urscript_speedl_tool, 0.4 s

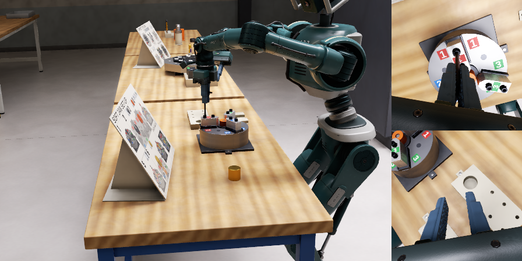R 65 493 2155, -26 77 -58, -91 1 42, 26. L 25 511 1868, 0 100 0, 48 0 88, 6. Base. Camera 692, -1 32 95, 100 2 0

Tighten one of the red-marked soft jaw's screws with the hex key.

speedl(in_tool([0.000, 0.000, 0.000, 0.00, 0.00, 0.00]), a=5) # right
rq_move(195) # right
speedl(in_tool([0.003, -0.009, 0.000, 0.00, 0.01, 2.22]), a=5) # left
rq_move(255) # left
set_base([0.000, 0.000, 0.000])
